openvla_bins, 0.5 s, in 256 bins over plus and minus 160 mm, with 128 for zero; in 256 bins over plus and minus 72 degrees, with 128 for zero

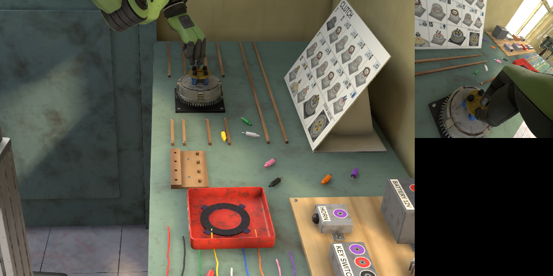R -35 -212 1667, 3 84 54, 59 42 -68, 3, tips 16 35 124, 16 60 125, 6 45 63, -10 43 56. Base. Camera 814, 3 -85 -53

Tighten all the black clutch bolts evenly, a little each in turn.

137 129 121 111 41 79 14 127 127 128 128 129 129 128 127 136 128 126 135 128 128 128
